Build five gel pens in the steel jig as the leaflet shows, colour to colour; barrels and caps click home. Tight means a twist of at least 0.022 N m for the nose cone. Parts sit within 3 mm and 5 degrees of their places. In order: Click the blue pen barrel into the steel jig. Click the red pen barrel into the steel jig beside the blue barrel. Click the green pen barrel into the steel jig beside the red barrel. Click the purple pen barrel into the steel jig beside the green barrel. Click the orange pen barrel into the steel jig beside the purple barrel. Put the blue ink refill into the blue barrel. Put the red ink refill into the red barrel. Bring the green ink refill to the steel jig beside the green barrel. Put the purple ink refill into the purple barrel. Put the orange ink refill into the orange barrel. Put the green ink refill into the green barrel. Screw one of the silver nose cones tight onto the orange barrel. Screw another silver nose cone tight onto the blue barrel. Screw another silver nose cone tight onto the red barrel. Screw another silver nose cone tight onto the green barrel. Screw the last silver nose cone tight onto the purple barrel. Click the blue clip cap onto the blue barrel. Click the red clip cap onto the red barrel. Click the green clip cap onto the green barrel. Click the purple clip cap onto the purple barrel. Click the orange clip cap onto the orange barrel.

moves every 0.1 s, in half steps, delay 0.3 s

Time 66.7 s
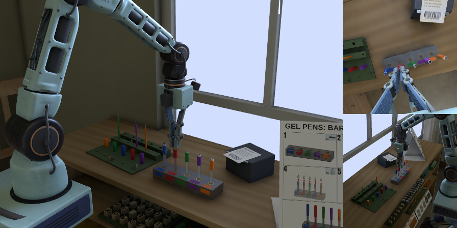C520 R501627532500600500580500439004e442508489

hold
hold
R500498500
R500488500
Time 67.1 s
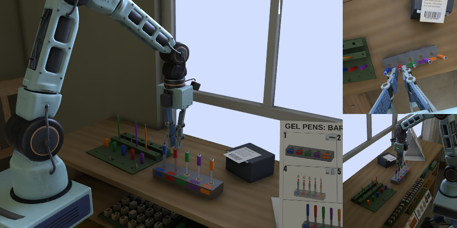C520 R501627532500600500580500439018e442508489

R499474501
R494458506
R489450514
R474458533
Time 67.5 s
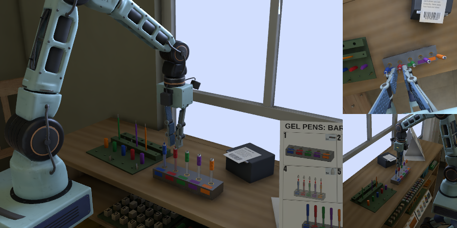C520 R501625532500600500580500439018e441508488

R458472553
R444486571500502500500
R440496578500504500500
R436502582
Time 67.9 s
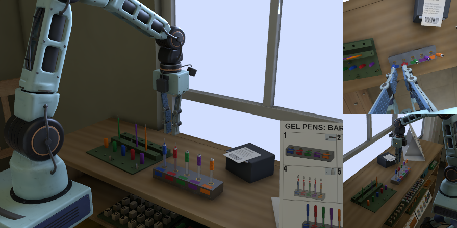C520 R497616537500600500580500440018e437506486

R437504581500502500500
R437504581501504501500
R437504581501504501500
R436504582501504501500
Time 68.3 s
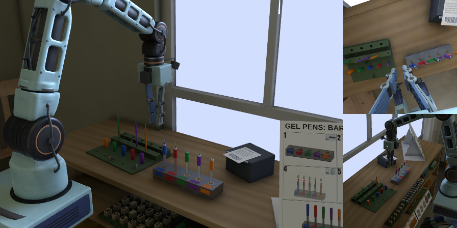C520 R484615554500600500578499438018e435507490

R436502582500504500500
R436502582500504500500
R436504582
R436504582503502500500
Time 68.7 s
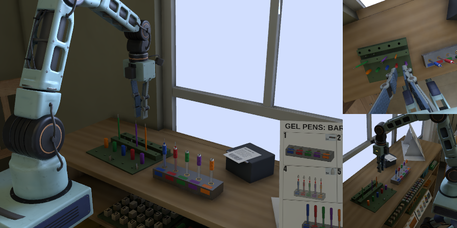C520 R470615572500600500576500435018e434509498

R436506580503502500500
R443510572501502501500
R452514562
R469518542
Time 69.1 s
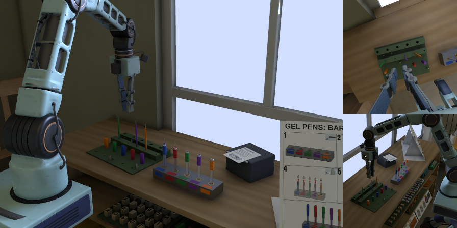C520 R456616589500600500575499434018e432514509

R482518522
R494512506
hold
hold
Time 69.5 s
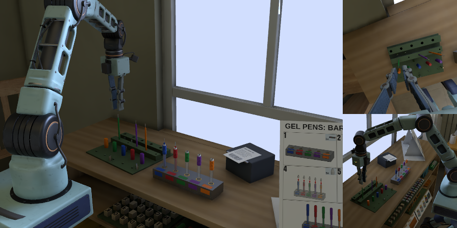C520 R447619601500600499575499433018e430520519

hold
R501508501
R503520503
R504534501
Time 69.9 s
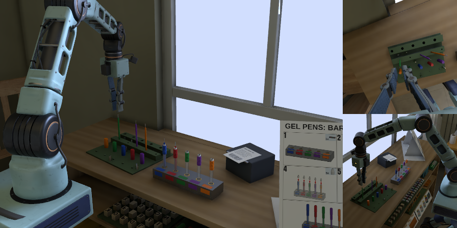C520 R446620601500600500575500433018e430521520

R503542500
R500536500
R500522500
R500510500
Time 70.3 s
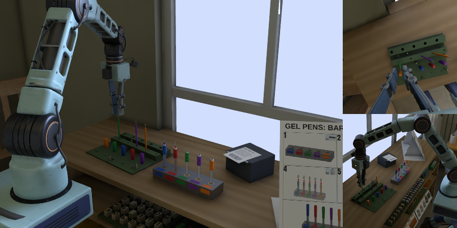C520 R447626602500600500575500433018e431522521

hold
R500500500
R500498500500500500482
hold
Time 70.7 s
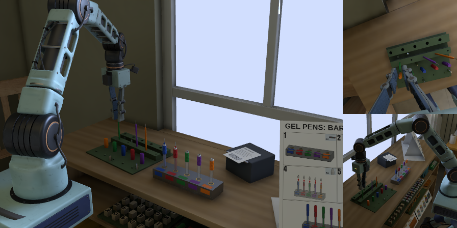C520 R447630602500600500575500433018e431523523

R500500500
hold
hold
hold
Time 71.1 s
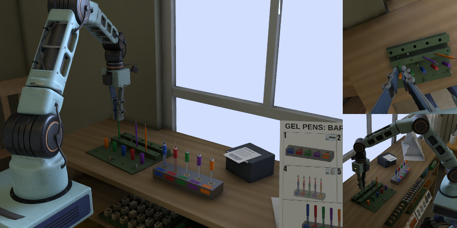C520 R447630602500600500575500433006e431523523

hold
hold
R500492500
R500478500
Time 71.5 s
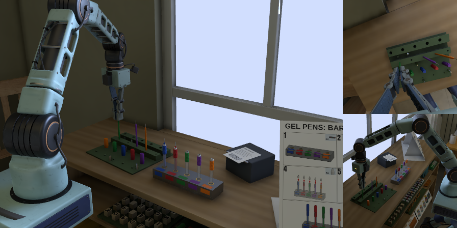C520 R447630602500600500575500433004e431523523

R503456497
R505436491
R515414481
R525404468
R534400458
